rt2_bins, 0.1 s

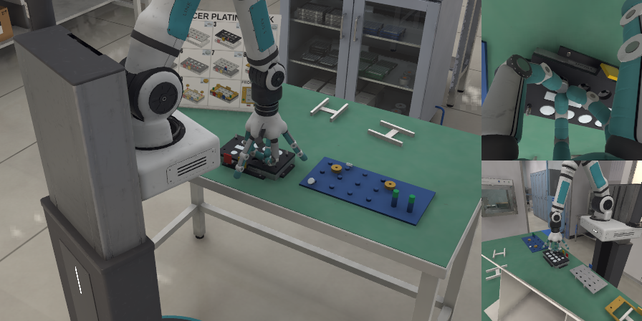R 396 11 36, 0 0 -100, 26 97 0, 12, tips 0 -14 133, 95 -31 143, 8 11 133, -9 12 133, -97 -32 142. Base. Camera -474 -977 919, 52 65 -56, 78 -63 -1

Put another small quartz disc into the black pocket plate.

0 128 128 127 128 128 128 255 128 128 128 128 128 128 128 128 128 128 128 128 128 128 128 128 128 128
